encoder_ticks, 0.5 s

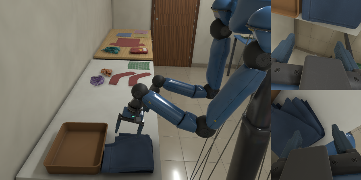R joints -2 -7 115 -1 -88 32, 463 -204 193, 34 0 -94, -47 -86 -17, 71. L joints -16 16 103 -6 -106 -78, 551 108 273, 24 4 -97, -97 2 -24, 94. Torso joints 842. Base. Camera 510 990 950, 1 -89 -45, -100 -2 2
2022,1969,3354,2038,1049,2415,71,1870,2233,3217,1977,842,1165,94,842,0,0,2048

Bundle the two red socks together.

2024,1970,3353,2039,1049,2414,71,1869,2235,3214,1976,842,1166,94,842,8,-70,2047
